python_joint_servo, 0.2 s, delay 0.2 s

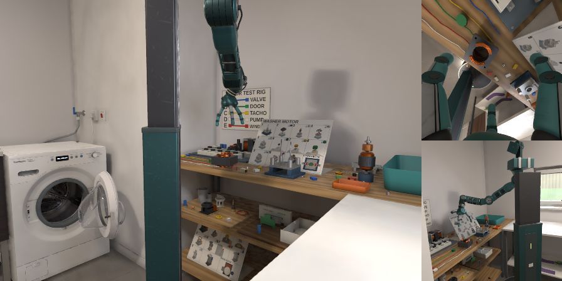R joints -73 50 53 34 -93 109, 199 549 245, 7 -5 -100, 85 -52 9, 148, tips 0 -84 153, 73 42 153, -73 42 153. Torso joints 812. Base. Camera -28 -919 296, 8 99 -10, 100 -8 0
arm.servo_j([-1.268, 0.881, 0.919, 0.595, -1.626, 1.905])
arm.gripper.move(0.148)
arm.move_thumb(0.000, -0.084, 0.153)
arm.move_index(0.073, 0.042, 0.153)
arm.move_middle(-0.073, 0.042, 0.153)
torso.move(0.812)
base.move(0.000, 0.000, 0.000)

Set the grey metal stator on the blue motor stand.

arm.servo_j([-1.348, 0.846, 0.988, 0.639, -1.551, 2.016])
